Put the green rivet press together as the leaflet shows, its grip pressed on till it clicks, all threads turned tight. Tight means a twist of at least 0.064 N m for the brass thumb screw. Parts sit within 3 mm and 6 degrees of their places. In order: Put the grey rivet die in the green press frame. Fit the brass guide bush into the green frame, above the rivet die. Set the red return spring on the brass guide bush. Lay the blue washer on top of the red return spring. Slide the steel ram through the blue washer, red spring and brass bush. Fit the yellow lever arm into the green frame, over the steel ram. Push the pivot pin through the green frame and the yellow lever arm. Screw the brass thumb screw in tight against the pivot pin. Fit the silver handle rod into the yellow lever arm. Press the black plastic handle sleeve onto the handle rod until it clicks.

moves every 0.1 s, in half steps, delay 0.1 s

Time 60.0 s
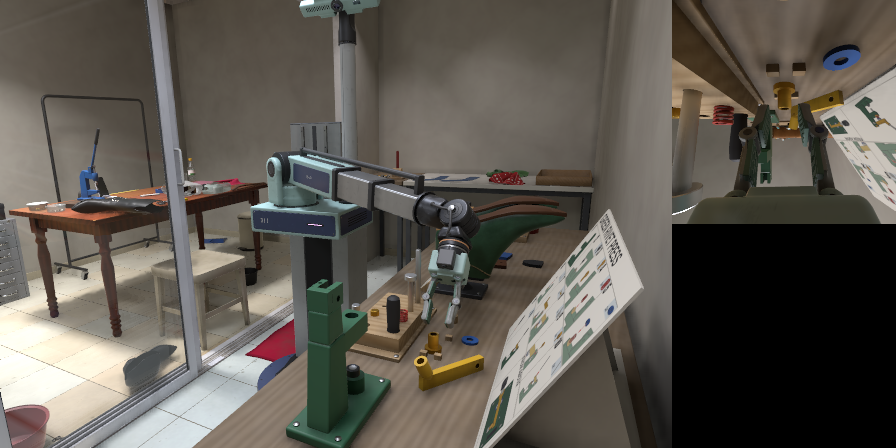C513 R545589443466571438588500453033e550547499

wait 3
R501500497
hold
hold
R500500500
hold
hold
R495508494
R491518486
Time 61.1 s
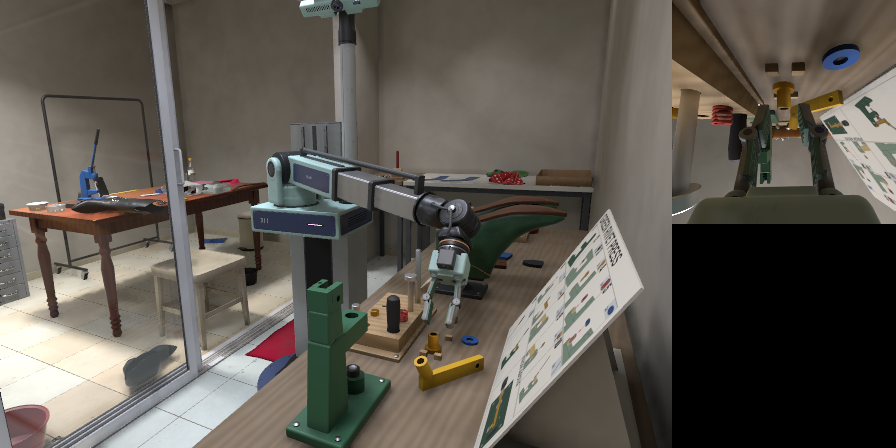C513 R545590443466571438588500453033e550547499

R488526479
R487526477
R487524477
R491522480
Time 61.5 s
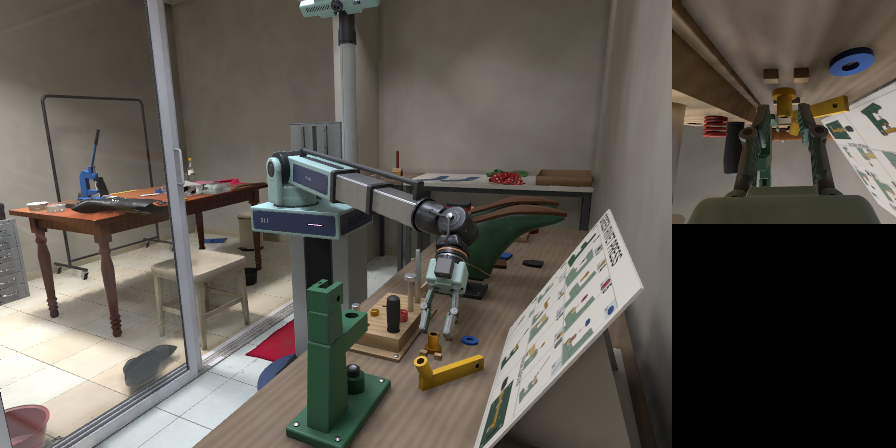C513 R543594439466571438588500453033e548550495

R493516486
hold
hold
hold
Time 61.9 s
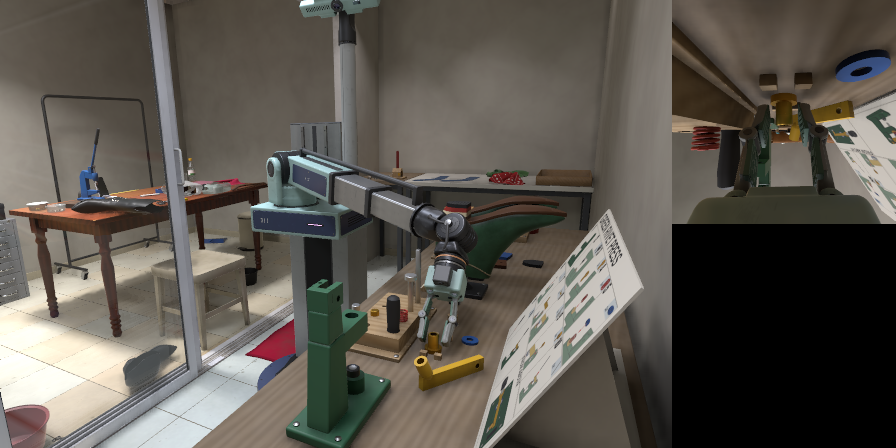C513 R542596437466571438588500453033e548552494

R500500500500502500467
hold
hold
hold
hold
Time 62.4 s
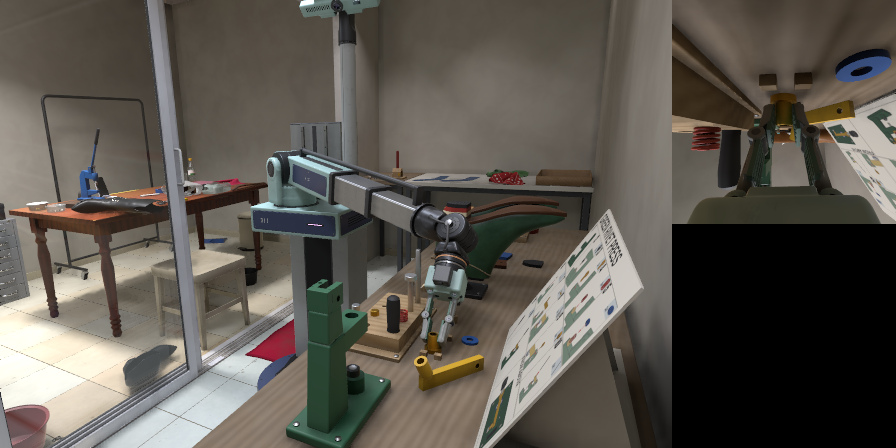C513 R542596437466571438588500452019e548552494

hold
R500498500
R500486500504502494500
R500472500507504488500
R498458501514510478500
R498454501517514470500
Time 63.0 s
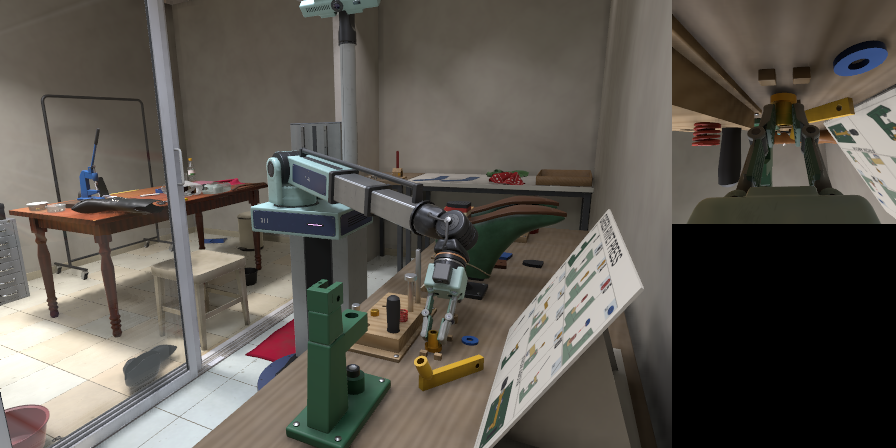C513 R542593437468574440587498451019e547547492

R497452499521516466500
R496452497522516463500
R494452496524516462500
R490452494524518462500
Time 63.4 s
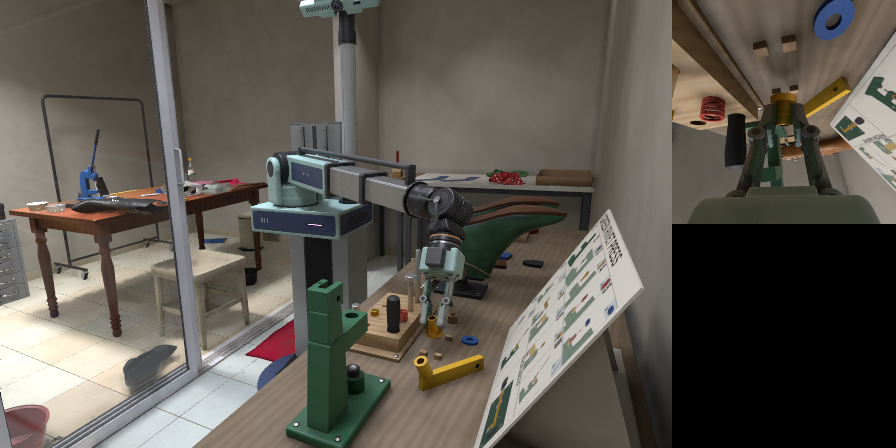C513 R541585437479585452580487442019e540534485

R484456490524518462500
R479460488524518462500
R473466484524518462500
R469474481524518462500
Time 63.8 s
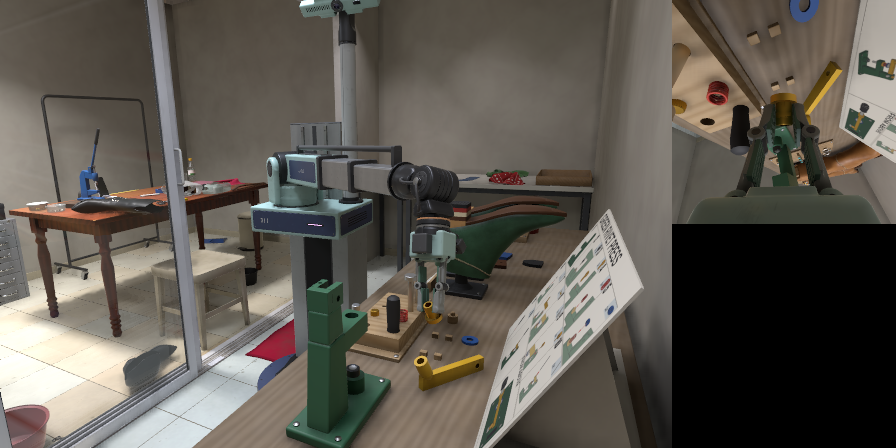C513 R539578436495594467570479431019e530524476

R467482476521518461500
R464490475521518461500
R461500474522518463500
R462508476524516462500
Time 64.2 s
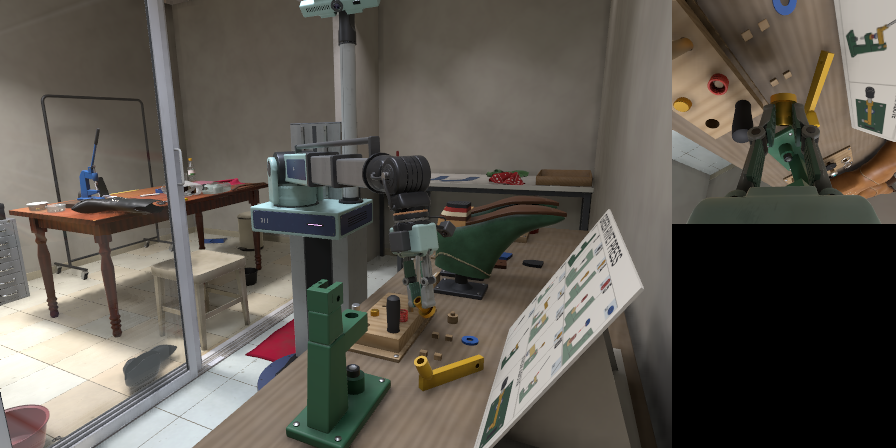C513 R533575432514597479557475422019e515521466

R462514476524516462500
R465518477524518462500
R465522477524518462500
R467524478522518463500
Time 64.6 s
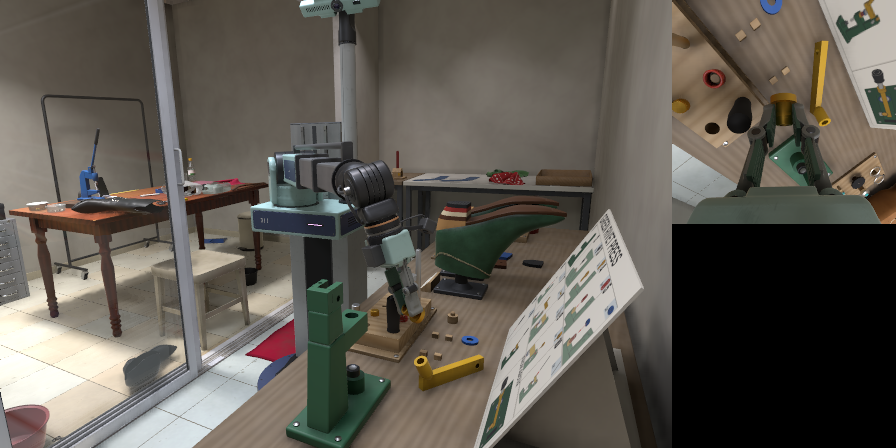C513 R527577428534594490542475413019e500526457

R468528480522518463500
R471528481522518463500
R472532482523518460500
R474534482523516460500
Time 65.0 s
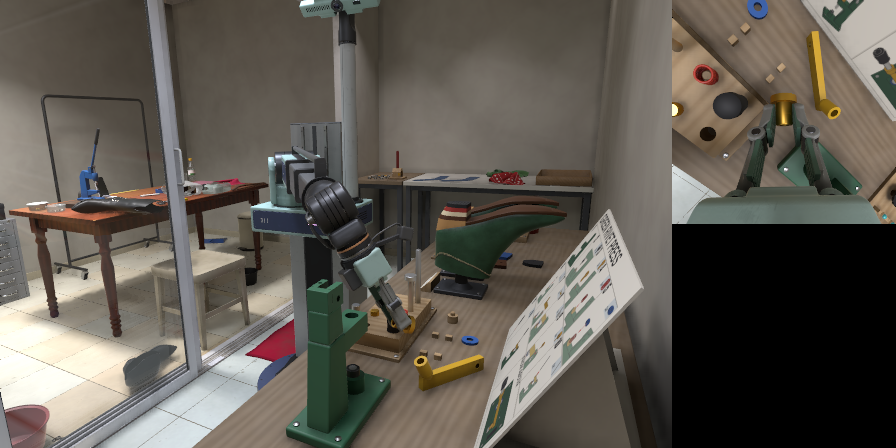C513 R522582424553585498528480406019e486535450

R476536482523516460500
R477538484524518462500
R481540487524518462500
R484540490522518463500
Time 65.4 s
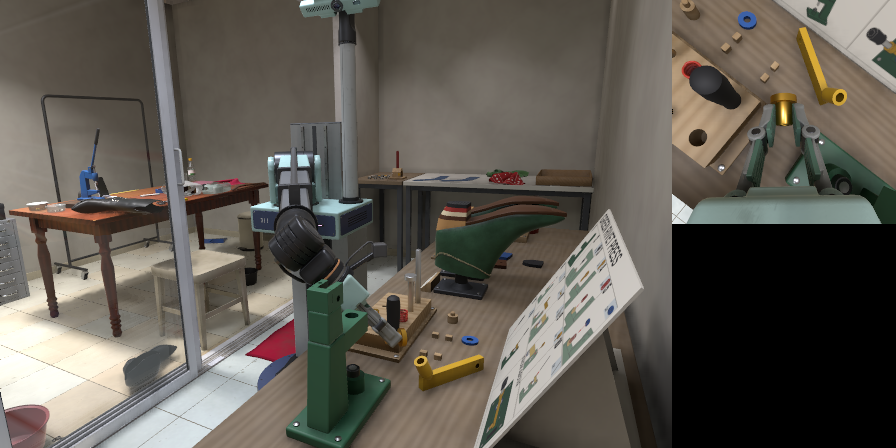C513 R518589421571570502514489402019e474548445

R489540492521516466500
R493536494518514472500
R496532497513510481500
R499524498
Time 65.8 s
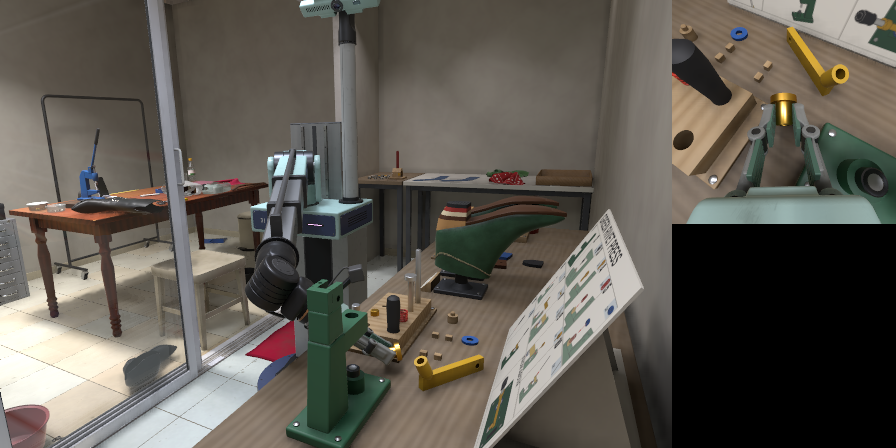C513 R516595420584555503504499400019e467561443

R500516500
hold
hold
hold
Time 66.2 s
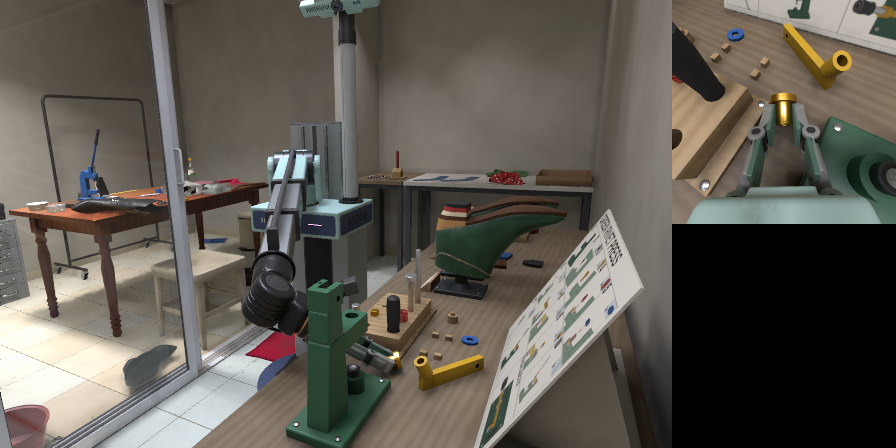C513 R516598420585553502502501400019e467563443

R500500500500500500532
hold
hold
hold
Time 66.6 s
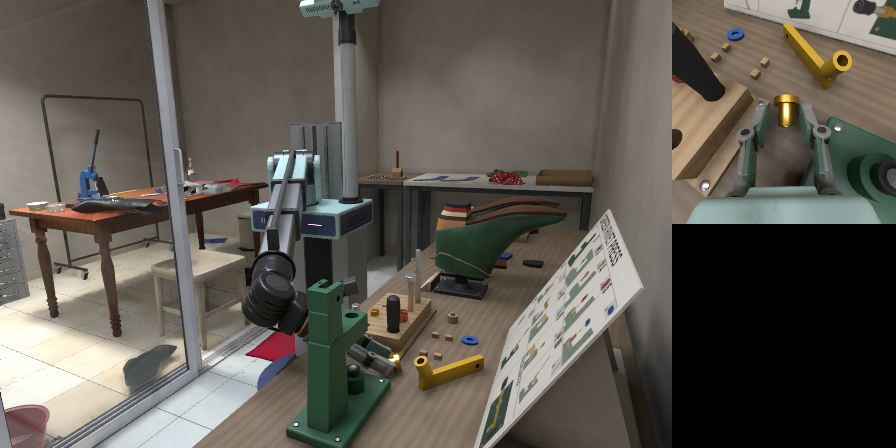C513 R516598420585552502502500400051e467563443

R496498502
R483490501
R465480501
R444472504498500510500
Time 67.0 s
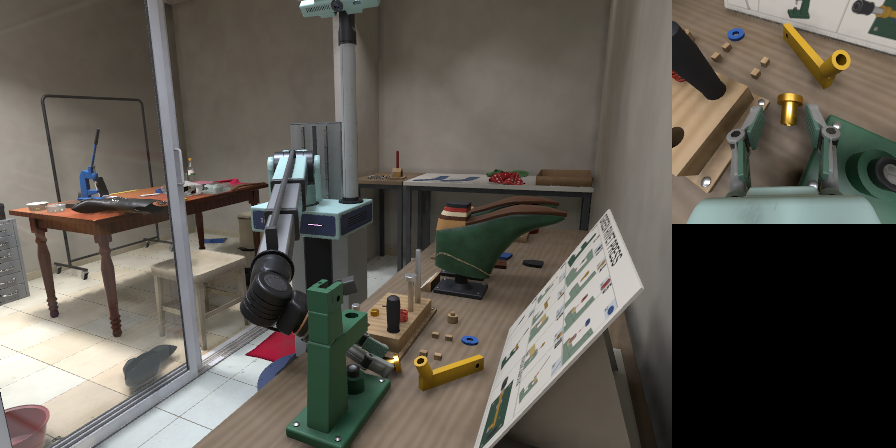C513 R513596420585553502502500400051e465562443

R432470510499500521500
R422466517500498533500
R419460521499500540500
R425448524499500545500
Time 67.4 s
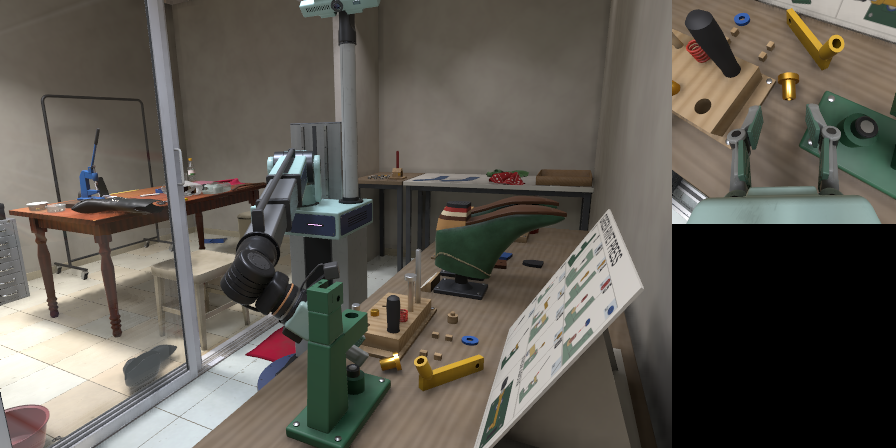C513 R501591422576565502503500400052e458551446

R442438527499500545500
R481432525500500547500
R518434520500500547500
R555448509498500547500
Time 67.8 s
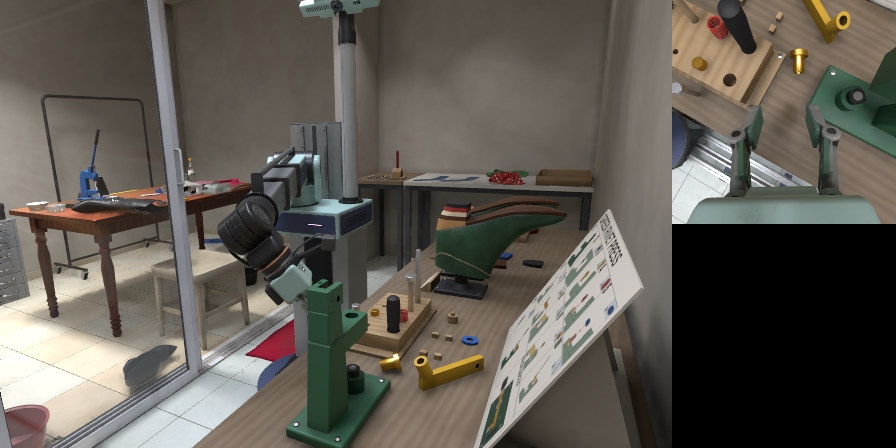C513 R496579427553585502502501400051e463532450

R576466502497500546500
R587488492499500545500
R591506486499500545500
R588524480499500545500
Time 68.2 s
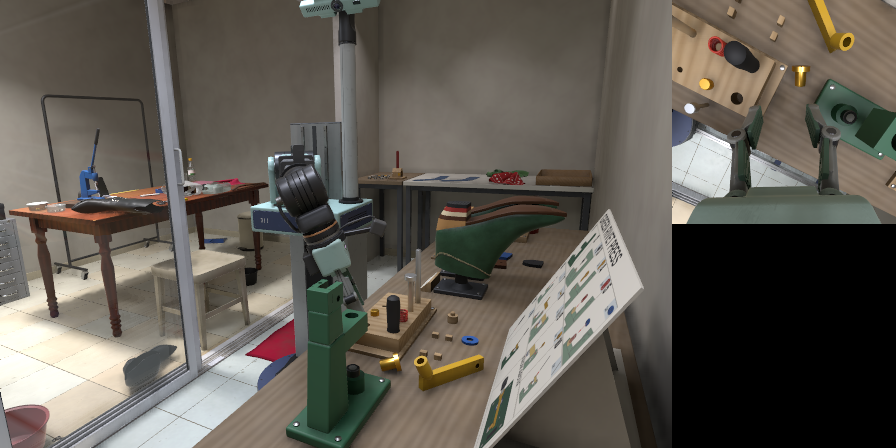C513 R511577426529596501502500400051e487523450

R583536478499500545500
R573546476498500543500
R562550477498500538500
R544544481499500531500
